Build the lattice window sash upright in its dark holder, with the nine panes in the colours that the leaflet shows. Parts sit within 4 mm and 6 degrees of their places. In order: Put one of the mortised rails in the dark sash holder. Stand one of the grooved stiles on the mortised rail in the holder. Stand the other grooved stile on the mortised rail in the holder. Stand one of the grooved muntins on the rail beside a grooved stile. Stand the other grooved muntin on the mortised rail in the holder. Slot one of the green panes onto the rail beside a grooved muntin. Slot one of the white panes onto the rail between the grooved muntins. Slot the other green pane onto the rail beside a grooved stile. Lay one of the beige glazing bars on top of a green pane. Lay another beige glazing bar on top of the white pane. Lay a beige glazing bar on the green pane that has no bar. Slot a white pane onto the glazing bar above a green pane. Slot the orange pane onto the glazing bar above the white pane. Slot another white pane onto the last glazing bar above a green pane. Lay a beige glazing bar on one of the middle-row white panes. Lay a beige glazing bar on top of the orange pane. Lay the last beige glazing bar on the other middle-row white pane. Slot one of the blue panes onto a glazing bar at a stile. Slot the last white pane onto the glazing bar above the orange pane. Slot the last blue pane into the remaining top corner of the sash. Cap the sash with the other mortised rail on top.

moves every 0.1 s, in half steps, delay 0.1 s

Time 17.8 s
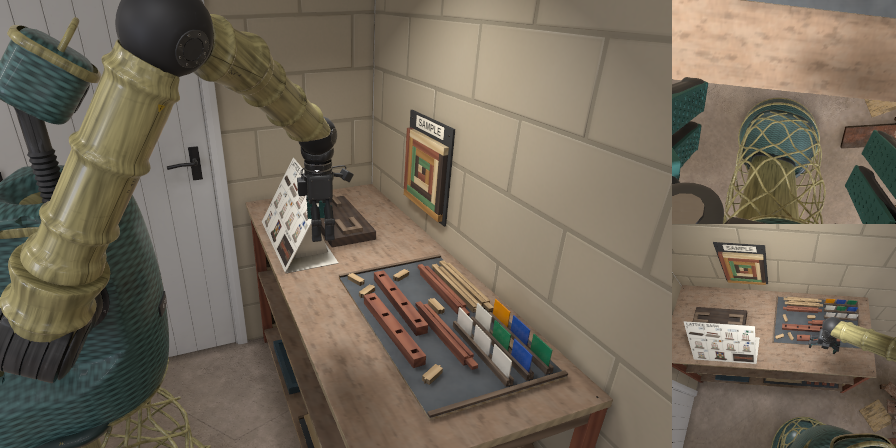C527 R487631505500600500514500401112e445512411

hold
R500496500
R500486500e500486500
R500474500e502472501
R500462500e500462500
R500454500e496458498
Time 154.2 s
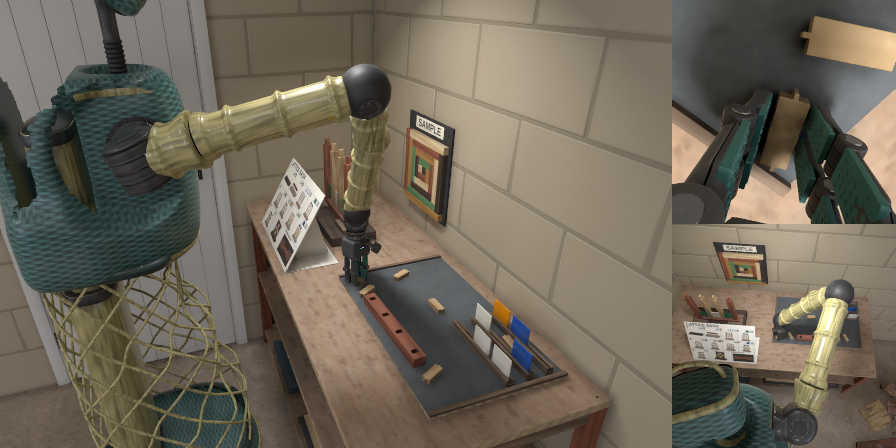C527 R511711576500600500427500431022e513551512

hold
hold
hold
R500480500
R499458502
R498432506e488456473
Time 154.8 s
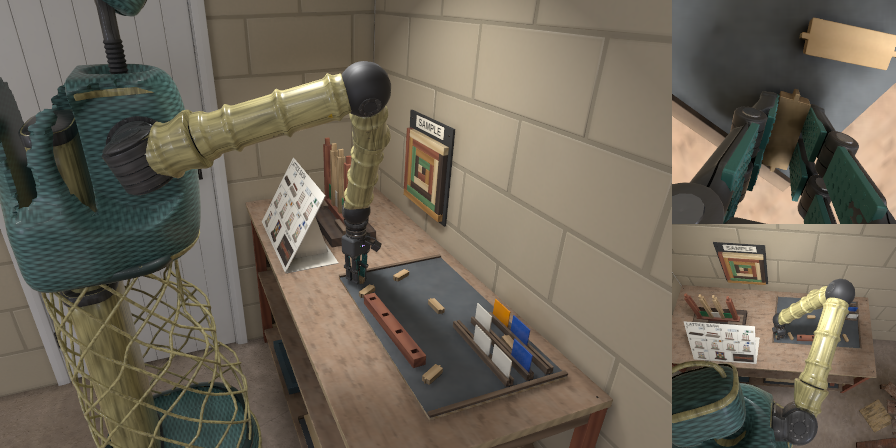C527 R511705577500600500427500431021e512548511

R497414513500502500500e483446469
R496406525500504500500e479440478
R493406535499506502500e478444486
R491404544499506502500e476446494
R492402549500506500500e476448499
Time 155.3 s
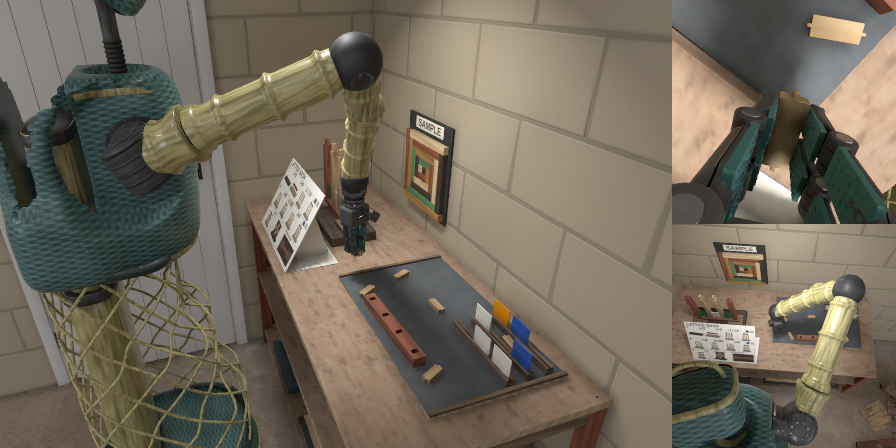C527 R510681584500600500425500434021e507532506

R492402549500506500500e476448499
R492404549499508502500e477454500
R493410555499508502500e478460508
R492414559500506500500e478462518
R490420565500508500500e479466527
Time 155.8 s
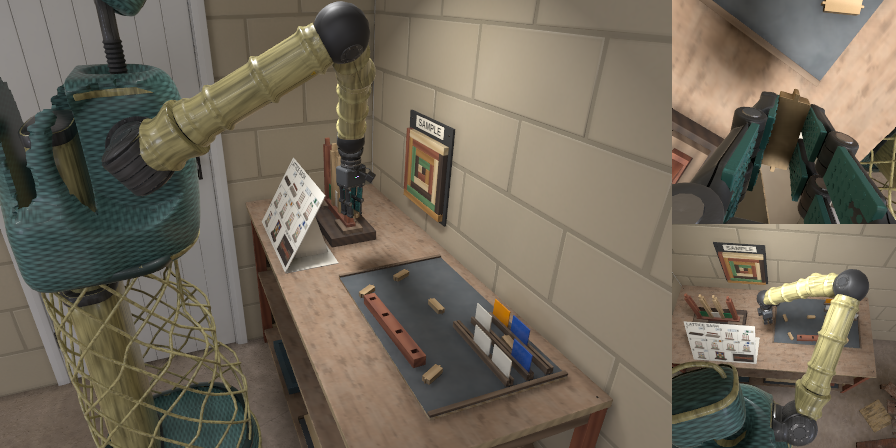C527 R508655599501600500420500439021e500519508

R488426571502508501500e481472534
R489432580502508501500e483478545
R488440584500508500500e484484553
R486448590500508500500e484488563
R486454596500510500500e484492569
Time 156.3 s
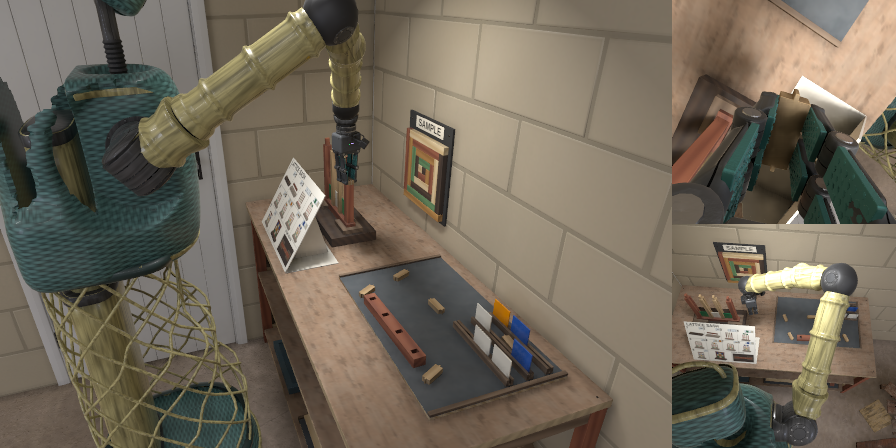C527 R504637621500600500416500446021e495513521

R486456600500510500500e484496573
R484460599500508500500e482498575
R484464602503508500500e480502578
R483470603503510500500e479508580
R483476603500510500500e479514582
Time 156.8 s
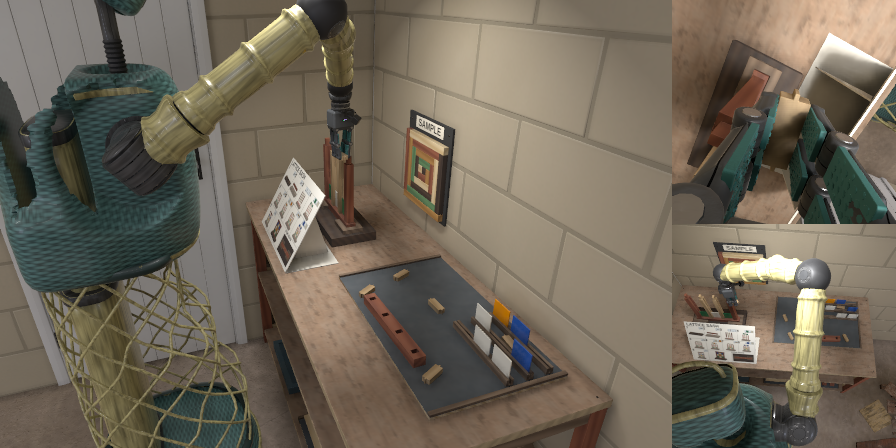C527 R500626649500600500411500454021e489513543

R485480605501508498500e478518584
R485486605501508498500e475522584
R483490606501508498500e473528588
R483494606501508498500e470534588
R483498606503508500500e469540589
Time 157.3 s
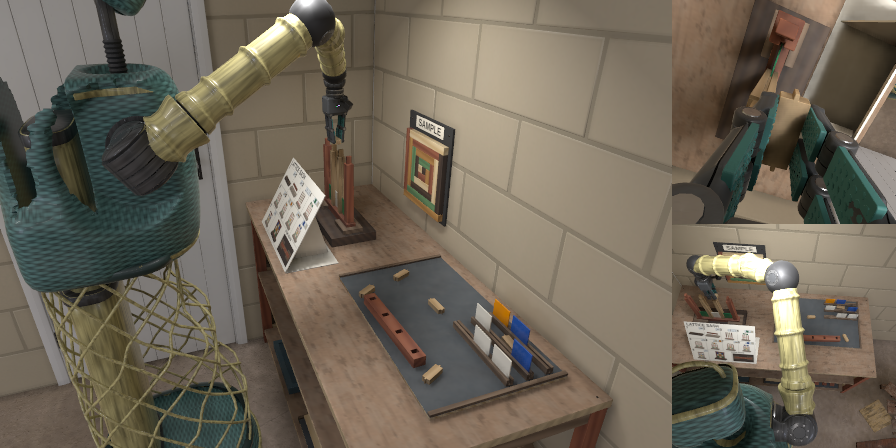C527 R495622679500600499408500462021e482521568

R483502606503506500500e467546588
R486504603501506498500e463550587
R488512587501506498500e464548576
R490520565501506498500e472544559
R495524539
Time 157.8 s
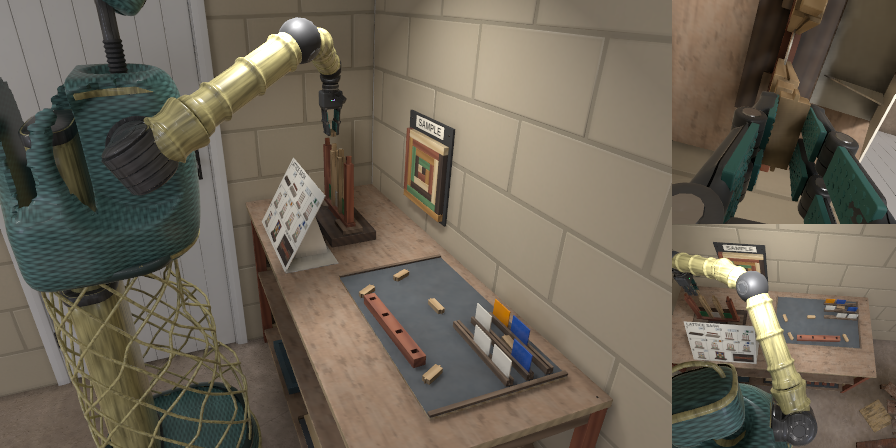C527 R491625704500600499406499467021e473535590

R499522517
R500514503
R501504498
hold
hold
R500506500
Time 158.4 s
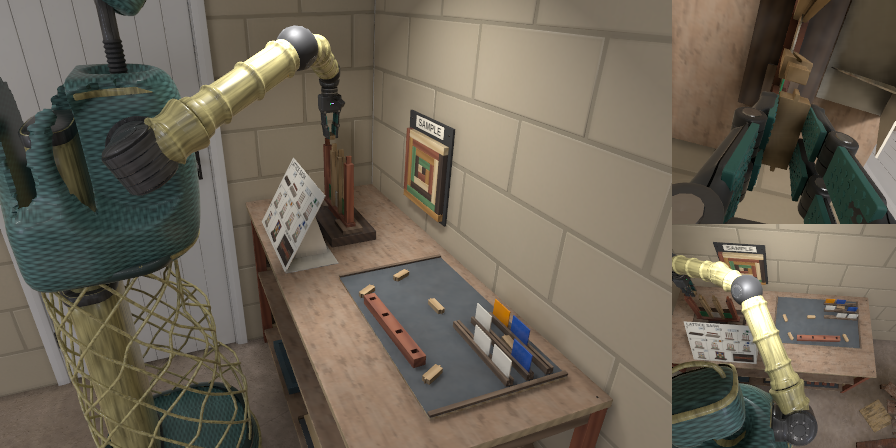C527 R491628706500600500405500467021e472537592

R500512500
R500522500
R500528500
R500530500
R500532500
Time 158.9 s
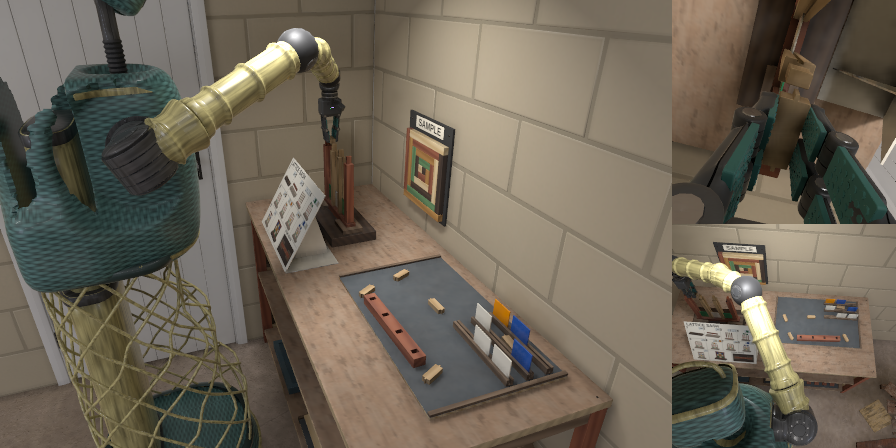C527 R491633706500600500405500467021e472540593

R500534500e508522503
R500538500e509524502
R500548500e506526505
R500558500e505530509
R500562500e505532509
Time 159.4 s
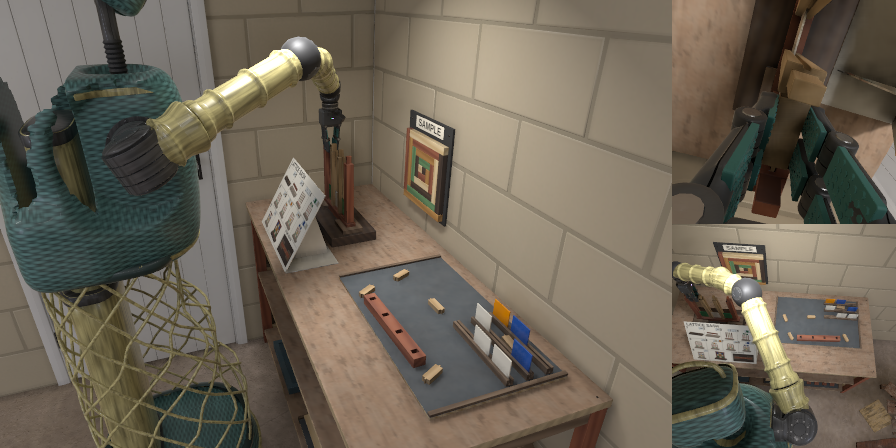C527 R491645706500600500405500468021e474547595

R499560502e513542503
R498548499e520544498
R501532498e512530497
R501516498
hold
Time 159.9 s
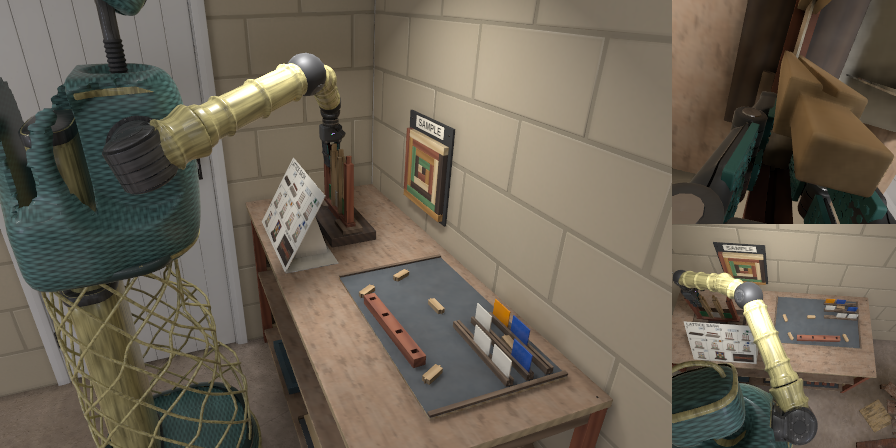C527 R491658706500600500405500467021e477556596

hold
hold
R500500500500500500519
hold
hold
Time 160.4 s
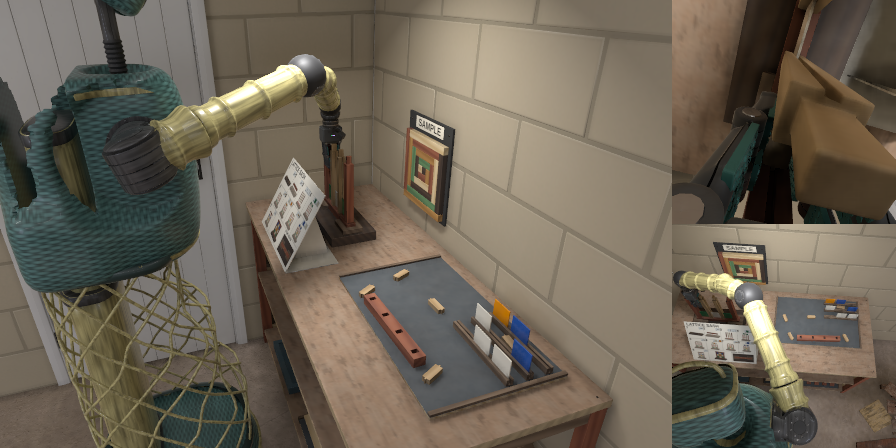C527 R491658706500600500405500467040e476556596

hold
hold
hold
hold
R498476499
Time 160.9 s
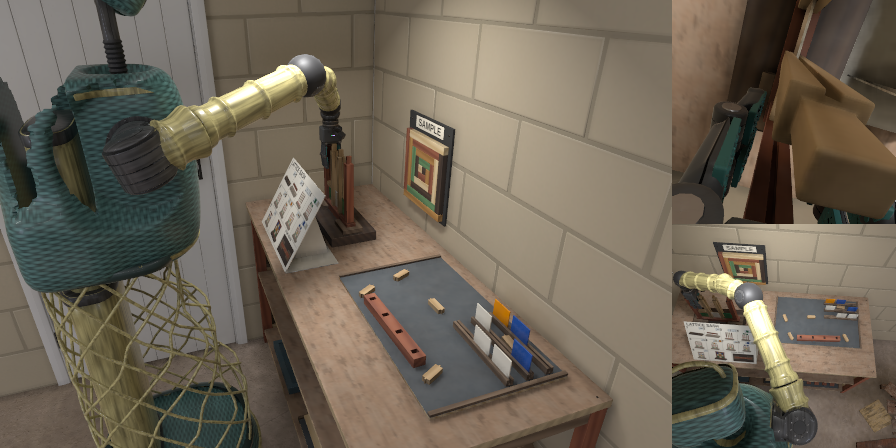C527 R491658706500600500405500467040e476556596

R498450499
R500420500e497458488
R500402497e498452483
R503398492500498500500e499446479
R507408485500492500500e502450474
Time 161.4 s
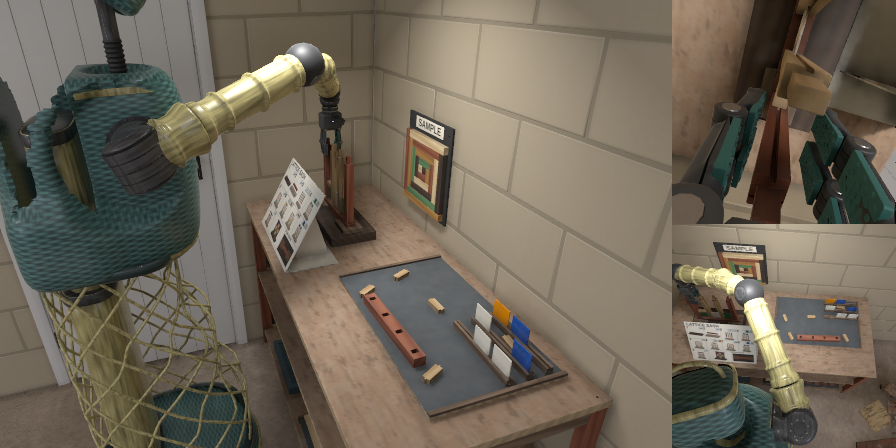C527 R491639706500600500405500467040e476544592

R515424468499484502500
R524440450499478502500
R531452433500470500500e536460431
R534462423500466500500e543468422
R538470418499464502500e543474419
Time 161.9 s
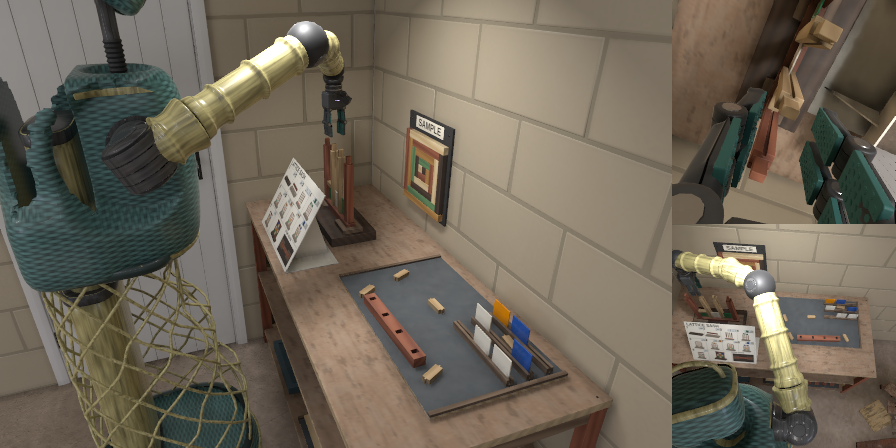C527 R497621693501600500414501448040e483531575

R538476418499462502500e541478421
R537486420499462502500e540486422
R537494420499464502500e537492423
R538506418498464499500e536498424
R537518420498462499500e536508427
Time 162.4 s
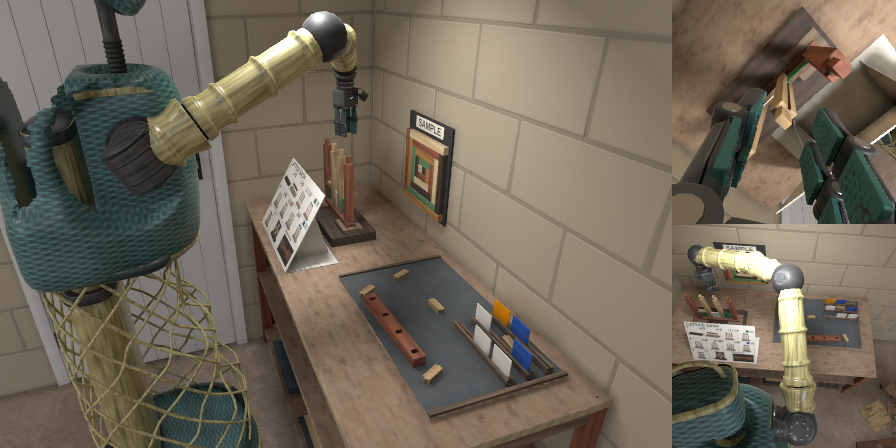C527 R508617671500600501438501422040e494527553

R539532421499462502500e537516430
R539542421499464502500e537522430
R537550420499464502500e536528431
R536558421498464499500e533532432
R536560421498464499500e530534432
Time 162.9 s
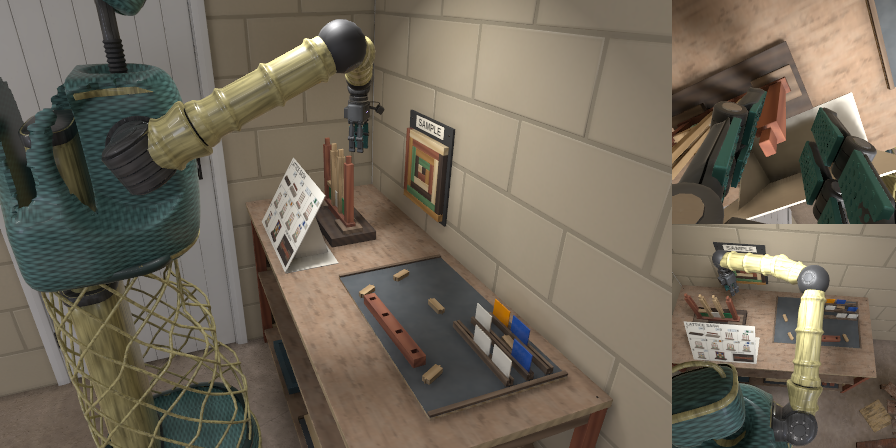C527 R518628648500600500470500405040e504534533

R536562421500464500500e529536434
R537562423500464500500e526538434
R536564421500464500500e523540437
R534568423500466500500e519538439
R534566427498466499500e517540442
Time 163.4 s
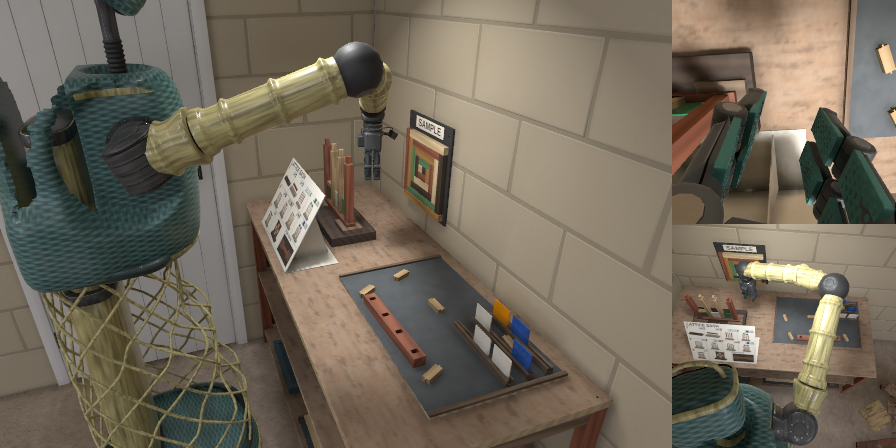C527 R529646627500600501504501400040e511544514

R534570427498466499500e516544444
R532570429500468500500e513542447
R532574429500468500500e512544449
R533574432500470500500e510546452
R532576433498470499500e507544455
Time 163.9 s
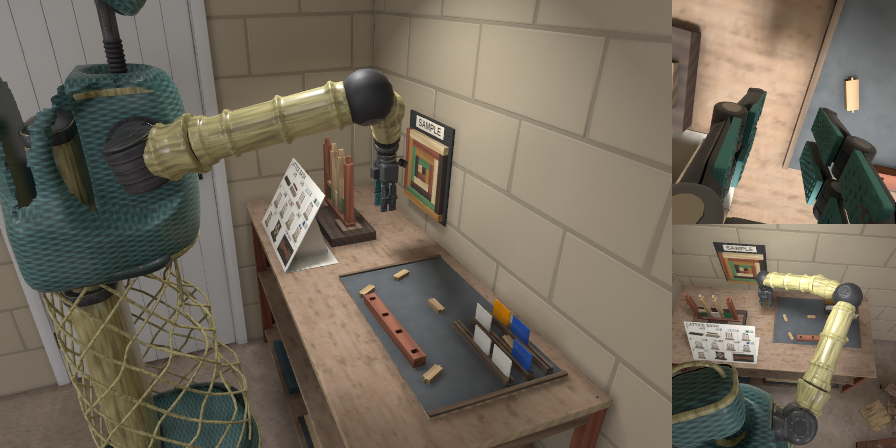C527 R538666606500600501536501407040e515557499

R530578432498470499500e506546456
R530576435500470500500e505546458
R530576435500470500500e504546462
R526574444500474500500e503546470
R520572455500480497500e503544480
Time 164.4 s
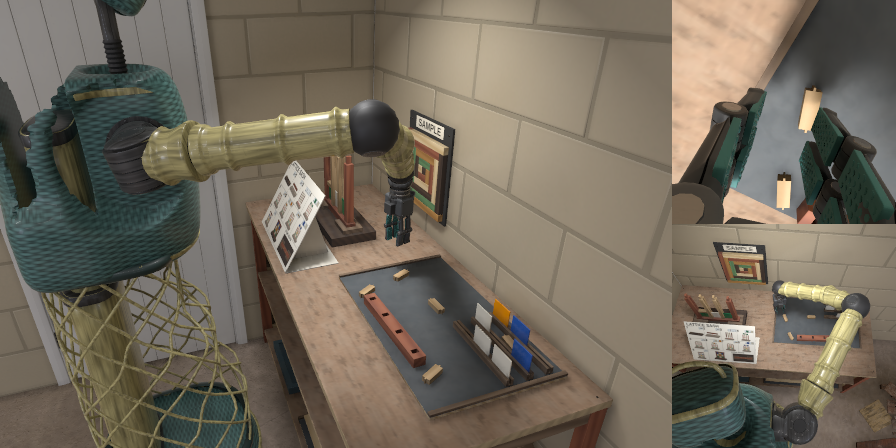C527 R547688588499600500561501421040e516570489

R512558471500486497500
R507540485500492500500
R502518494
R500504500
hold
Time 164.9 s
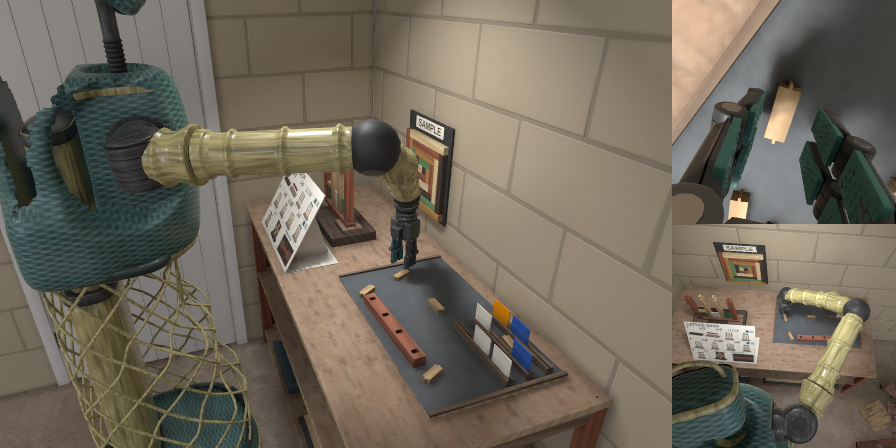C527 R550699582500600500568500427040e517575487

hold
R496514499
R494530498
R495542496e502526504
R495546496e502528507
R496536499e503522510
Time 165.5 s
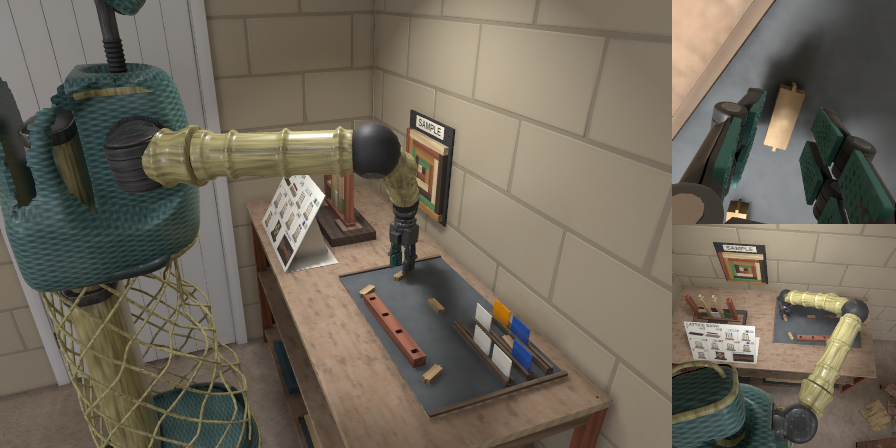C527 R549708582499600500568500427040e517580489

R497522500e500514503
R499508502
hold
R502496501
R500502500500500500460
